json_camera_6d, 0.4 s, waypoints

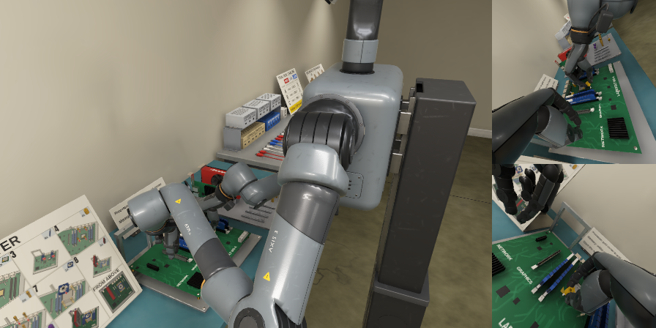R -123 206 1051, -1 91 42, -96 -12 24, 0, tips 17 34 123, 24 57 125, 6 45 63, -14 43 56. L -193 226 892, 0 90 43, 6 43 -90, 0, tips 17 -36 124, 24 -56 125, 6 -44 75, -13 -40 67. Base. Camera 702, 0 -90 -43
{"right": {"position": [-0.123, 0.206, 1.051], "rotation": [-0.264, 0.408, -0.874, -0.965, -0.120, 0.235], "gripper": 0.000, "thumb": [0.017, 0.034, 0.123], "index": [0.024, 0.057, 0.125], "middle": [0.006, 0.045, 0.063], "ring": [-0.014, 0.043, 0.056]}, "left": {"position": [-0.193, 0.226, 0.892], "rotation": [0.998, -0.027, 0.049, 0.056, 0.427, -0.903], "gripper": 0.000, "thumb": [0.017, -0.036, 0.124], "index": [0.024, -0.056, 0.125], "middle": [0.006, -0.044, 0.075], "ring": [-0.013, -0.040, 0.067]}, "base": [0.000, 0.000, 0.000]}

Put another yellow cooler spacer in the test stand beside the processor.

{"right": {"position": [-0.124, 0.218, 1.058], "rotation": [-0.264, 0.385, -0.884, -0.964, -0.117, 0.237], "gripper": 0.000, "thumb": [0.019, 0.042, 0.121], "index": [0.023, 0.050, 0.123], "middle": [0.006, 0.045, 0.064], "ring": [-0.013, 0.042, 0.056]}, "left": {"position": [-0.193, 0.226, 0.892], "rotation": [0.998, -0.027, 0.049, 0.056, 0.426, -0.903], "gripper": 0.000, "thumb": [0.017, -0.036, 0.124], "index": [0.024, -0.057, 0.126], "middle": [0.006, -0.043, 0.075], "ring": [-0.013, -0.040, 0.067]}, "base": [0.000, 0.000, 0.000]}
